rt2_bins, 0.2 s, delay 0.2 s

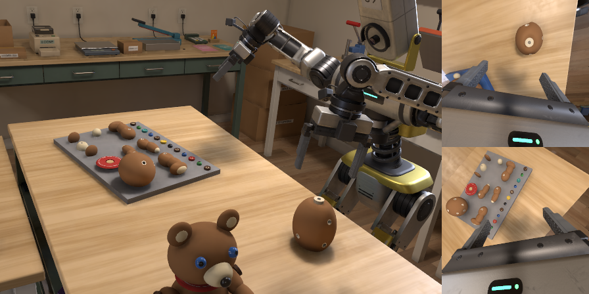R 394 -352 267, 45 -41 -79, -67 -74 0, 110. L 519 235 225, 12 -5 -99, -85 51 -13, 110. Base. Camera 1206 794 625, -54 -74 -40, -82 56 8

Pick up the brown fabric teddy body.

0 128 128 128 128 128 128 0 123 123 113 129 132 126 0 128 128 128
